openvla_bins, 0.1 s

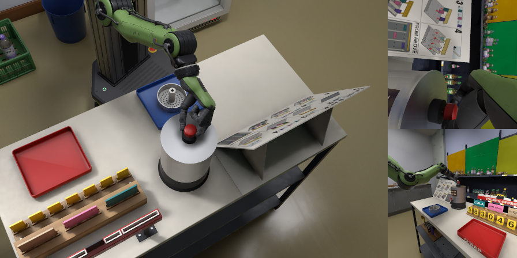R -9 1 1074, -37 91 21, 91 40 -12, 15, tips 16 27 124, 16 68 125, 7 45 63, -10 43 56. Base. Camera 2058, 9 -47 -88

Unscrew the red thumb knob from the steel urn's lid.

128 129 128 139 141 137 39 128 124 129 128 132 129 128 128 128 128 128 128 128 128 128
